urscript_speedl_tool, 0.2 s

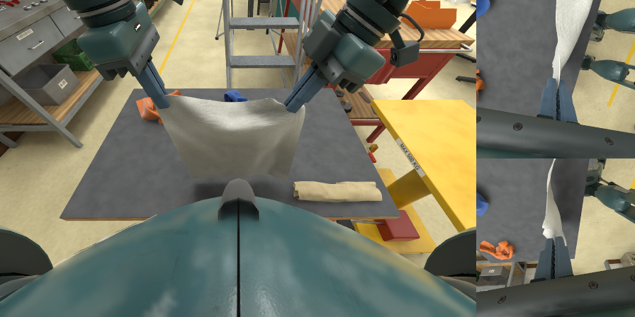R 99 201 265, -41 91 0, 15 7 -99, 2. L -135 195 269, 16 99 1, 1 1 -100, 2. Base. Head 0 54. Camera 1300, 0 81 58, 100 0 0

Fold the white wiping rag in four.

speedl(in_tool([-0.007, 0.087, 0.041, 0.01, -0.04, 0.08]), a=5) # right
rq_move(255) # right
speedl(in_tool([-0.029, 0.087, 0.026, 0.00, -0.05, 0.00]), a=5) # left
rq_move(254) # left
set_base([0.000, 0.000, 0.00])
set_head([0.00, 0.00])
